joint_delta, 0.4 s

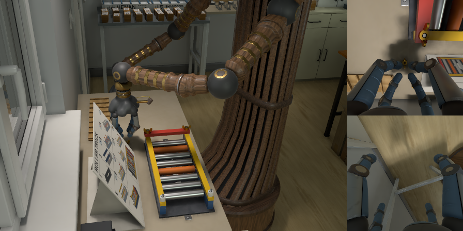R joints 102 46 -112 78 47 -66 -96, 417 -621 559, 0 0 -100, 0 100 0, 195, tips 0 -110 179, 109 0 179, 0 109 179, -109 0 179. L joints 23 66 -92 85 66 -86 -3, 696 12 849, 0 0 -100, -40 92 0, 30, tips 0 25 179, 24 0 178, 0 -25 178, -24 0 179. Torso joints 382. Base. Camera 1288 1249 1753, -48 -71 -51, -84 55 3

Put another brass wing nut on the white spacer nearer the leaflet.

Ri500500500m500500500r500500500 L496484493480485516490501t500500500i500500501m500500500r500500500 B500500500
